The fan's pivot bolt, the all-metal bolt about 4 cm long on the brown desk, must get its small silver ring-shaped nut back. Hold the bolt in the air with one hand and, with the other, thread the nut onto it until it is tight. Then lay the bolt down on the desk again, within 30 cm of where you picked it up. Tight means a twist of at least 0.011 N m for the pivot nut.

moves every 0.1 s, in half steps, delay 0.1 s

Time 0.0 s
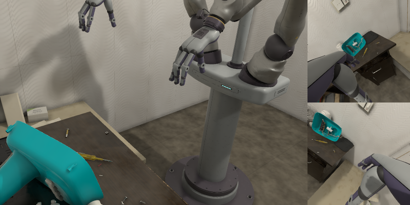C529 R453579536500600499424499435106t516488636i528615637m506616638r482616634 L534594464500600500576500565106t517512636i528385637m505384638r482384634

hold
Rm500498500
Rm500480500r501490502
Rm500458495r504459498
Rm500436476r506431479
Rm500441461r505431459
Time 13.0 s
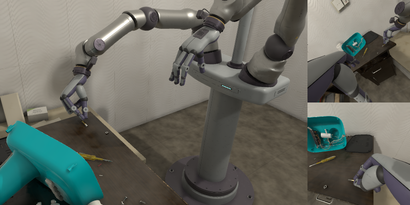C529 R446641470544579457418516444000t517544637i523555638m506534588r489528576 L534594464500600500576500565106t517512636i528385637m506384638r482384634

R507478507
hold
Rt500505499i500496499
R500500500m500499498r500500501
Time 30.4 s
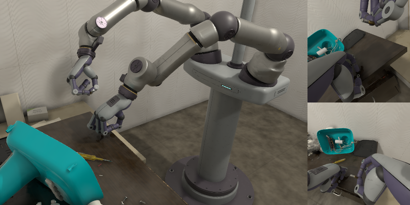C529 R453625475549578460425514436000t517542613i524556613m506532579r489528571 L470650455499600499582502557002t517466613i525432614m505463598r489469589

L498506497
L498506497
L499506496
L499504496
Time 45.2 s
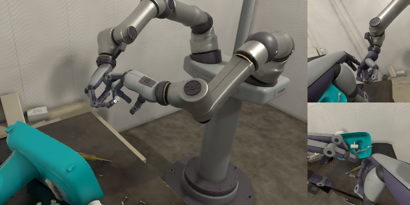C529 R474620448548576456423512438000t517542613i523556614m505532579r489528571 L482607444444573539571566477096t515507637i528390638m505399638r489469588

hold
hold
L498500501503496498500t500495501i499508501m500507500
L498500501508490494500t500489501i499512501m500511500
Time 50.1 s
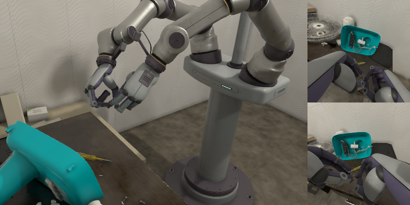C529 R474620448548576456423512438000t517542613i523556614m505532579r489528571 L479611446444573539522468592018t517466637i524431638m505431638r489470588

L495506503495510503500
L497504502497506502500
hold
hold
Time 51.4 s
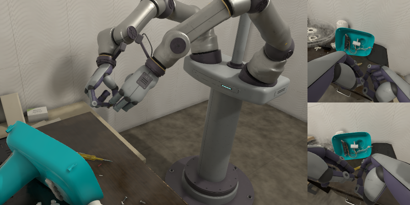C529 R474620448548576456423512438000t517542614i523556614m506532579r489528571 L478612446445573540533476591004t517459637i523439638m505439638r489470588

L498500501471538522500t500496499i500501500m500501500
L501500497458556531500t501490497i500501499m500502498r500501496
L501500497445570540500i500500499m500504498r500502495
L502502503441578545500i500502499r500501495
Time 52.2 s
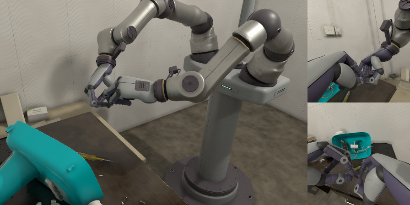C529 R474620448548576455423512438000t518542613i523556614m506532579r489528571 L477612447445573540583555514000t518457637i523442637m506439638r489472580

L503504501471540522500i500501500r500501495
L502502499486522512500
L500500500t498495499r500499497
Lt497496499i500500499m500503499r500499499
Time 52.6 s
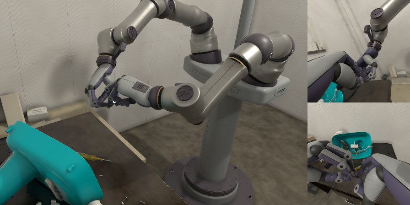C529 R474620448548576456423512438000t517542613i523556614m505532579r489528571 L478612447445573541574565483000t518457637i523441637m505439638r489473574

L498500501500500500500r500499501
Lr500500502
Lt498496499i500500501r500500503
Rt501506496i500497499
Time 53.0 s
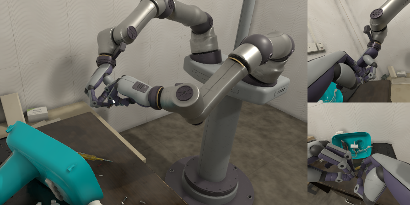C529 R474620448548576455423512438000t517542613i523556614m505532579r489528571 L478612447445573541574565483001t517457637i523441637m506439638r489472575

Rt500501499i500499500 Lm500504498r500500502
Rt500499500i500501500 Lr500500502
Rt500498500i500502500
Rt500497500i500503500
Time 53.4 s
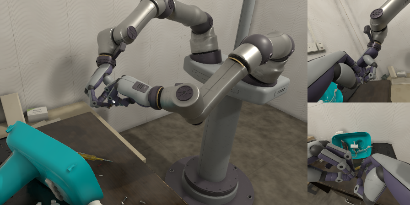C529 R474620448548576455423512438000t517541614i524557614m505532579r489528571 L478612447445573541574565483001t517458637i523441638m505439638r489472577

Rt500497500i500503500
Rt500494500i501509500m500500505r500500505
Rt500496499m500502512r500501510
Rt500498499m500502513r500501512
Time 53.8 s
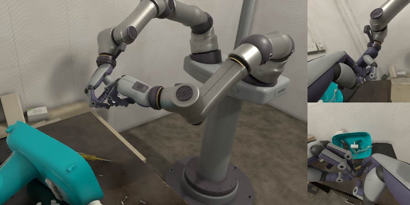C529 R474620448548576456423512438000t517536614i524563614m505532582r489528573 L478612447445573541574565483001t517458637i523441638m506439638r489472578

Rm500503512r500502510
Rm500503508r500502508
Rm500502506
Rr500501503
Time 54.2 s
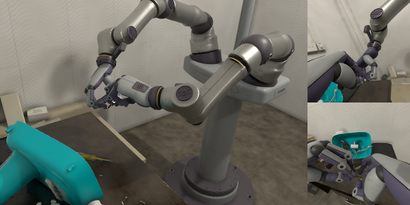C529 R474620448548576456423512438000t518535613i525567614m506536596r489530586 L478612447445573541574565483001t517458637i523441638m505439638r489472578

hold
Rr500500501
hold
R499502498501502497500
R501502497501504494500
R501504497504506492500
R501504497506508491500 Lr500500499
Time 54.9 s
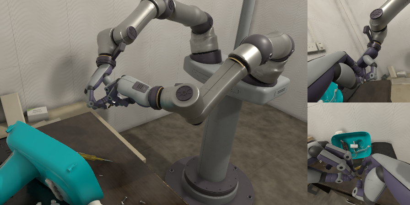C529 R474620448549575455422514439000t518535613i525567614m505536598r489531588 L478612447445573541574565483001t517458637i523441638m505439638r489472578

R499506496506508491500 Lt498495498
R501504497505506494500
R501502497502504496500 Li500501499r500500499
R501500497501502497500
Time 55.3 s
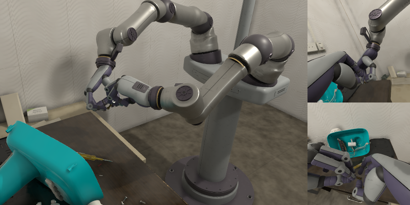C529 R474621447551574456420521444000t518535613i525567614m506536598r489531588 L478612447445573541574565483001t517457637i523441638m505439638r489472577

Lm500505498r500500499
Lr500500499
hold
Lr500500499
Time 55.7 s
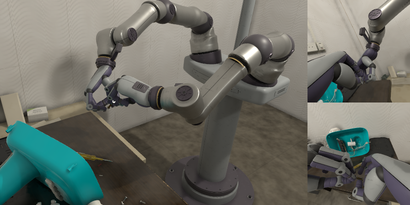C529 R474621447551573455420522445000t518535613i525567614m505536598r489531588 L478612447445573541574565483001t517458637i523441637m505439638r489472576

Rt500504500i500496500
Rt500505500i500495500
Ri500495500
Ri500495500 Lt498494498m500505497r500500499
Rt500502500i500495500 Lr500500498
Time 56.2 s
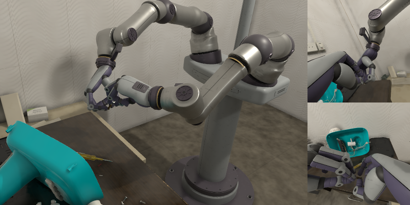C529 R474621447551573455420522444000t518539613i524562614m506536598r489531588 L478612447445573541574565483001t517458637i523441637m506439638r489472575

Ri500495500
Rt500503500i500496500
Rt500500499i500499499 Lr500500499
Rt500503497i500497496m500499496r500499496
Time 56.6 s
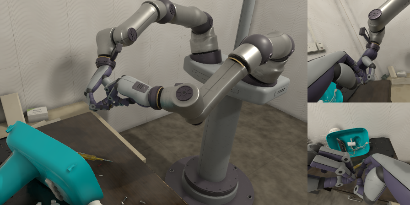C529 R474621447551573455420522444000t517541613i524557615m506536598r489531588 L478612447445573541574565483001t517457637i523441637m506439638r489472574

Rt501505496i500495495m500498495r500498495 Lr500500499
Rm500498495r500499495
Rt501505497i500495497m500498495r500499495
Ri500495498m500498495r500499495
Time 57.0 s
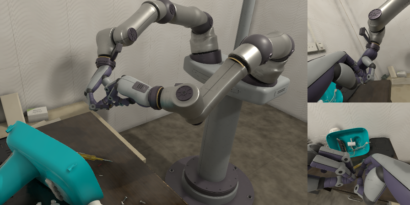C529 R474621447551573455420522444000t517542612i524557613m505534594r489529584 L478612447445573541574565483001t517457637i523441637m505439638r489472573

Rm500498495r500499495
Rm500499495r500499495
Rt501504497m500499495r500499495 Lt499496499m500504499
Rt500502498i500498499r500500496 Lt500499500m500501500
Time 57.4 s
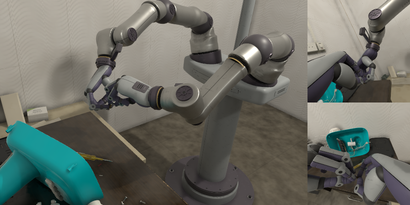C529 R474621447551573455420522444000t517542613i524556613m505532588r489528578 L478612447445573541574565483001t517457637i523441637m506439638r489472573

Rm500501499r500501499 L500500500501498497500t500501500i500499500m500499500
Rm500501502r500501502 L500500500502496496500t500501500i500498500m500498500
L500500500507492496500t500502499i500497500m500498499
Rm500501503r500500503 L499498498517478489500t500503500i500497500m500497500
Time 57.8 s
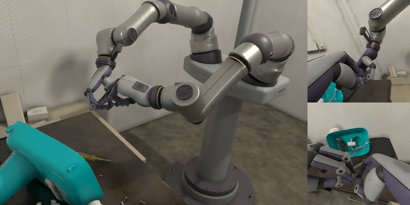C529 R474621447551573455420522444000t517542613i524557613m506533585r489529575 L478612447445573540575564484003t517459637i523441637m505437638r489472573

L497496499530460480500t500507500i501493501m500494500r500500504
L498498501544442468500t500507500i501492500m500494500r500499509
L500500500554428458500r500499511
L502500499559420455500i500496500m500498500r500498509
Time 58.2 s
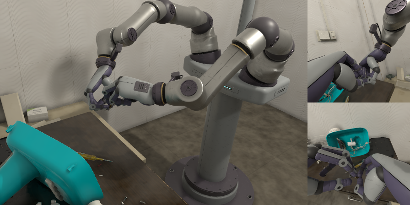C529 R474621447551573456420522444000t517542613i524557613m506533588r489529578 L477612447445573541583553519015t517465637i524434638m506432638r489472576

L502502499559418455500r500498507
L500502500556422455500
L499500503553428457500
L499498503542440466500r500500501
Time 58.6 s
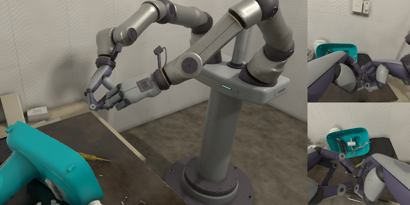C529 R474621447551573456420522444000t517542613i524557613m506533588r489529578 L478612446445573541564505577020t517467637i524430638m506430638r489469587

L498498501532454476500r500500501
L497498495527462479500
L496498498526464478500
L497498499529462478500
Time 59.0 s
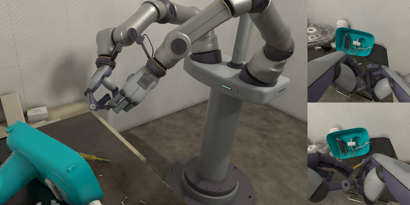C529 R474621447551573455420522444000t517542613i524557613m505533588r489529578 L478612446444573540529471591021t517467637i524430638m506430638r489469588

L499500498530458477500
L500500500524468481500
L499500503510486490500
hold
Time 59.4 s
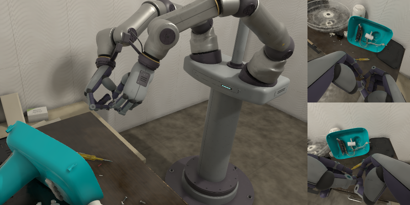C529 R474621447551573455420522445000t517542613i524557613m505533588r489529578 L478612446445573540498451587021t517467637i524430638m505430638r489469588

hold
L502496496m500501500
L507490493t500498500i500501500m500502500r500500499
R501500502 L515482490t500494499i500503500m500504499r500501497
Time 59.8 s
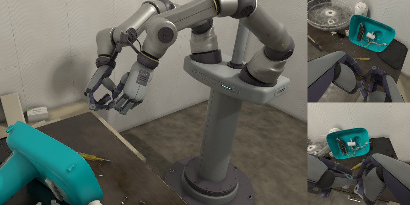C529 R474621447551573455420522444000t517542613i524557613m506533588r489529578 L478612446445573540496450586021t517467637i524430638m505430638r489469588

R502500503 L519474489t500499500i500501500m500501500r500501500
R504498507501496497500 L521470495496502498500t499501500m500499500r500500501
R507496514500494493500 L524468503492504496500
R513492523500490490500 L521472520485510496500
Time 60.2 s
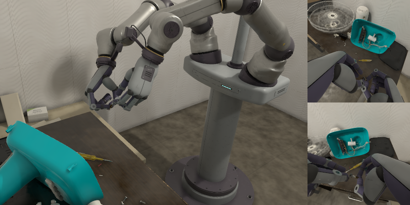C529 R475621447552573456421523444000t517542613i524557613m505533588r489529578 L482607444446574539496451587016t517465636i524431638m506432638r489470587

R519488531500486486500 L515474533478518496500
R523486538500482483500 L514476546474520494500
R526486542501480480500 L514476553474520491500
R529484546501478477500 L515476555475522488500
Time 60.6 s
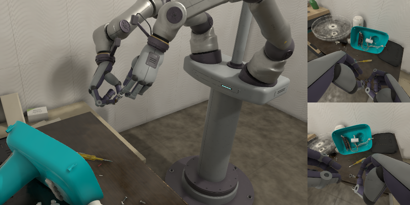C529 R479619454563567462429530436000t517542613i524557613m506533588r489529578 L486601451453582533504465593018t516466636i524431638m506431638r489469588

R530486547501478477500 L514476556477522487500
R529484546500478478500 L514476553478522486500
R529484543500480478500i500498500m500500501r500500501 L512480550481524486500
R527488540501482480500 L511486545484526487500
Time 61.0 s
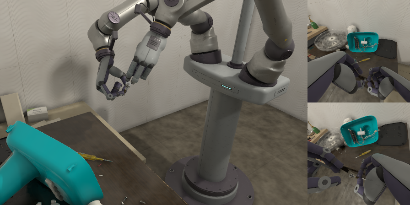C529 R486615464578556473446541427000t517542613i524557613m505533588r489529578 L490596462466591524518481597019t516466636i524431638m505431638r489469588

R524490535500482483500 L508490540484526487500
R518492526501486487500 L504502531486522490500
R512494521502490492500t501503497i500497498m500500499r500500499 L500514524491516494500
R507496510501494494500t501504497i500496498m500499497r500500498 L497520517498508497500
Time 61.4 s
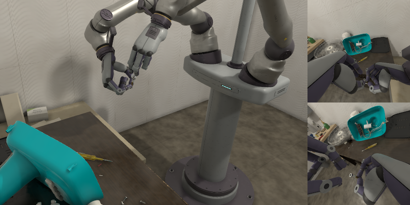C529 R492612472587546484460547421000t517542613i524557614m506533589r489528579 L492595471478596518534491594019t516466636i524431638m506431638r489469588

R502500503m500499496r500500497 L495522511
Rt501505496m500499496r500500496 L496518505
Rt501506496i500495497m500500496r500500496 L498512501500500500500
R500500500
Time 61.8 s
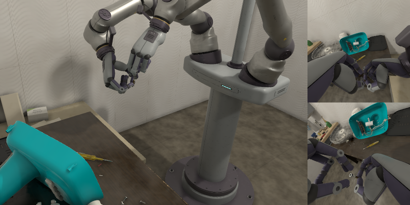C529 R492612474589544486464548420000t517542613i524557614m505533585r489529576 L491599473480596517537491592019t516466636i524431638m505431638r489469588

Rt501507495m500500496r500500497
Rt501505496i500496498
Rt500502498i500499500m500499500r500500499
Rm500500504r500500503 Lt500499500i500501500m500501500
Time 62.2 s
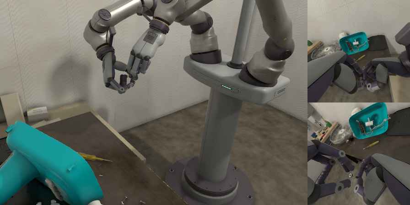C529 R492612474589544486464548420000t517542613i524556614m505533581r489529572 L491599473480597517537491592019t516466636i524431638m506431638r489469588

Rt501503497i500498499m500500506r500500505 L500500500498506501500t501497500m500502500r500500499
L500502500497512502500t500499500m500501500r500500501
Rt501504497i500497498m500500501r500500501 L500504500496520505500t500497499i500501499m500502499r500500499
L500504500495526506500t500501500i500500501m500499500r500500501
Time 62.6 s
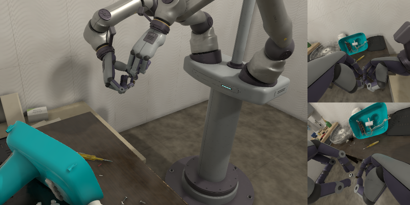C529 R492612474589544486464548420000t518542613i524557614m505532586r489528576 L491600473480597517541493591015t517464636i524432638m505432638r489469588

Rt501505496i500496498m500500497r500500497 L500504500493530504500i500500501
L498504501495532506500t500502501
Rt501506495i500495497m500500496r500500496 L500504500495532506500
L500506500495532506500
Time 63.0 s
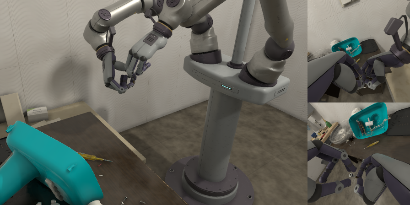C529 R492612474589544486464548420000t518542613i524557614m506532584r489528574 L491600474480597517560499580016t517465636i524432638m506432638r489470589

Rm500500496 L498506501493532507500
L500504500493530507500
L501502502496526505500
L501504502498522504500
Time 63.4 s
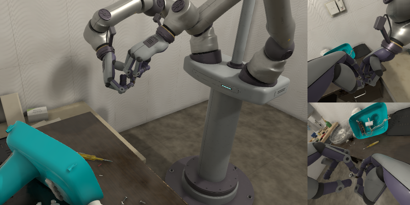C529 R492612474589544486464548420000t518542613i524556614m505532580r489528571 L491602474479596516577506564017t517465637i524432638m505432638r489470589

L498502501497516502500
L500502500498508501500
hold
hold
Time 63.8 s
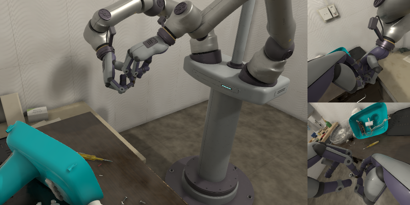C529 R492612474589544486464548420000t518542613i524556614m505532579r489528571 L491602474480596517584508554017t517465637i524432638m506432638r489470589

hold
Lt500495500i499507499m500505500
hold
L499500498t500495500i499506500m500505500
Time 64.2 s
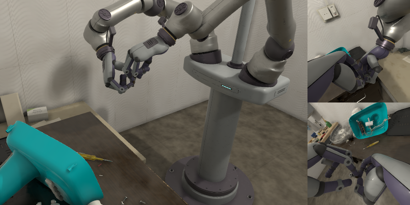C529 R492612474589544486464548420000t518542613i524556614m505532579r489528571 L491602474480596517584508554012t517463637i524436638m506434638r489470589

Lt500495500i500505500m500505500
Lt500495500i500505500m500505500
Lt500497500m500505500
Lt500497498i500502499m500501499r500500499
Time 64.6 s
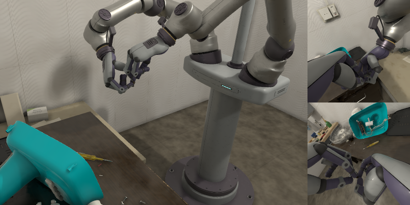C529 R492612474589544486464548420000t518542613i524556613m506532579r489528571 L491602474480596517584508554003t517459638i523441638m505439638r489470589

Lt501492497i500503498m500502498r500501496
Rt500504497i500498500m500500501 L500500500498502501500r500502495
Rt500503497i500499500m500500504r500500502 Li500504499m500503498r500501495
Ri500498500m500500505r500500503 L500498500500502500500t500493498r500501495
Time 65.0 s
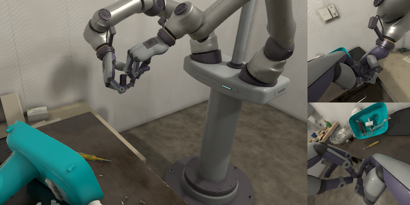C529 R492612474589544486464548420000t517542613i524557614m506532580r489528571 L491602474479596517584509553001t517458637i523441638m506439638r489471585

L500498500500504500500t500494498r500501495
Rt501504496i500496498 L500498500499508503500m500503499r500501495
L500500500498514504500r500501495
Rt500505496m500500499r500500499 L500500500495518503500r500501495
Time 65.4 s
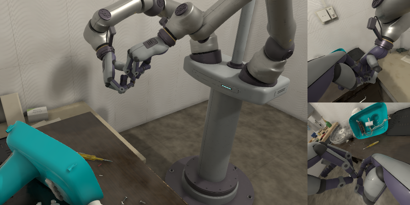C529 R492612474589544486464548420000t518542613i524557614m505532584r489528574 L491602474479596517587510549001t517458637i523441638m506439638r489472579

L500500500495518503500
Rt500506495i499495497m500500497r500500497 L500498500497520502500r500500497
L502500499498520504500
Rm500500496 L500500500495528506500
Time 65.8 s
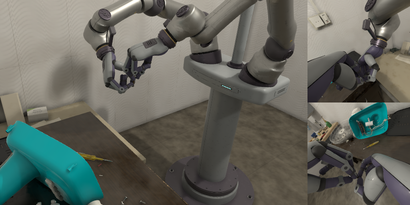C529 R492612474589544486464548420000t517542612i524557614m505532582r489528572 L491602474480596517593513536001t517458637i523441638m506439638r489473574

L499498498491540508500r500499498
L499500498490548510500
L500500500488556511500
L500500500486570512500
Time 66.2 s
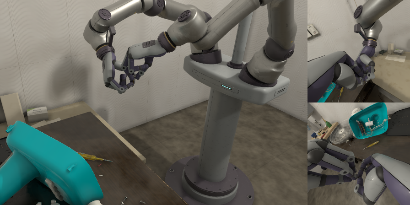C529 R492612474589544486464548420000t517542612i524557614m506532579r489528571 L491602474480596517598520505001t517458637i523442638m506439638r489472572

L500500500483582514500
L502502499481588515500
L503500501483584514500
L502502499488568511500
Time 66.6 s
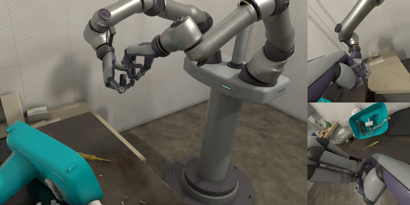C529 R492612474589544486464548420000t517542612i524557614m506532579r489528571 L491602474479596516580526446001t517458637i523442638m506439638r489471572

L502502499493548507500
L500500500497524502500
hold
hold
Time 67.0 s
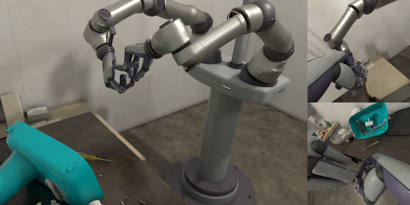C529 R492612474589544486464548420000t517542612i524557614m505532579r489528571 L491602474480596517560526424001t517458637i523442638m505439638r489471572

L500500500
Lt499496499i500502499m500502499
Lt500499500i500501500m500501500
Lt500501500i500499500m500499500
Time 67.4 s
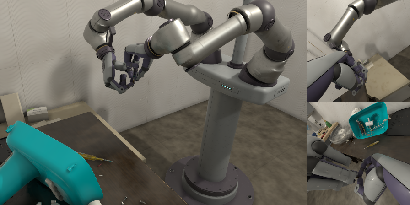C529 R492612474589544486464548420000t517542612i524557614m506532579r489528571 L491602474480596517560526424002t517459637i523442638m506439638r489471572

L500500500500496500500t500501500i500498500m500498500
L500500500502488499500t500502500i500498500m500497500
L498500501507470496500t500502500i500497500m500497500
L498498501512448492500t500506500i501492500m500495500r500500504
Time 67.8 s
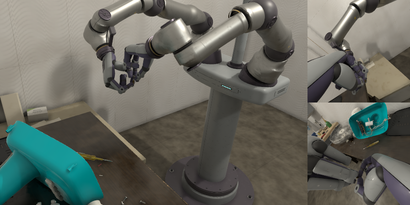C529 R492612474589544486464548420000t517542612i524557614m505532579r489528571 L491602474480596517565526429006t517461637i523439638m506437638r489471572

L498498501517424489500r500499509
L500498500520406484500m500497500r500499512
L500498500524396481500t500501500r500498510
L502500499520406484500t500499500r500499507
